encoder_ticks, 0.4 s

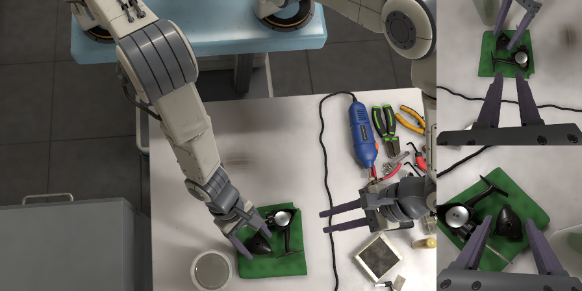R joints -26 56 108 153 23 12, 758 97 35, 46 42 -78, 68 -73 0, 54. L joints 25 48 93 42 60 43, 731 236 138, 6 -61 -79, -99 -11 0, 20. Torso joints 680. Camera 818 4 980, -30 2 -95, 8 100 0
1752,2683,3274,3789,2311,2183,54,2327,2593,3107,2523,2736,2542,20,680

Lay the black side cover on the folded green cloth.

1762,2586,3369,3772,2311,2192,54,2327,2593,3107,2523,2736,2542,20,680
